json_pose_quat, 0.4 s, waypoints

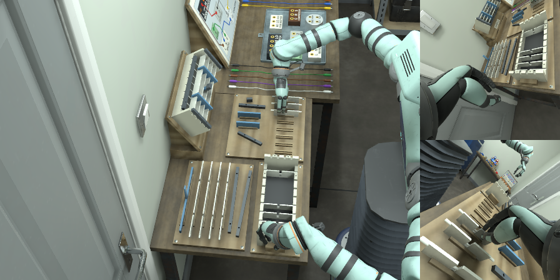R 481 -295 36, 0 20 -98, 1 98 20, 5, tips 12 31 105, 18 48 106, 4 49 106. L 478 346 189, 0 0 -100, -77 64 0, 18, tips 13 -24 105, 18 -54 105, 4 -55 105. Base. Camera 462 1104 1523, 13 -63 -76, -99 -14 -6
{"right": {"position": [0.481, -0.295, 0.036], "rotation": [0.002, 0.003, 0.995, 0.101], "gripper": 0.005, "thumb": [0.012, 0.031, 0.105], "index": [0.018, 0.048, 0.106], "middle": [0.004, 0.049, 0.106]}, "left": {"position": [0.478, 0.346, 0.189], "rotation": [0.000, 0.424, -0.906, 0.001], "gripper": 0.018, "thumb": [0.013, -0.024, 0.105], "index": [0.018, -0.054, 0.105], "middle": [0.004, -0.055, 0.105]}, "base": [0.000, 0.000, 0.000]}

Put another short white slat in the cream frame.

{"right": {"position": [0.481, -0.295, 0.030], "gripper": 0.000, "thumb": [0.013, 0.042, 0.102], "index": [0.017, 0.038, 0.104], "middle": [0.003, 0.041, 0.104]}, "left": {"index": [0.018, -0.055, 0.106], "middle": [0.004, -0.055, 0.106]}}
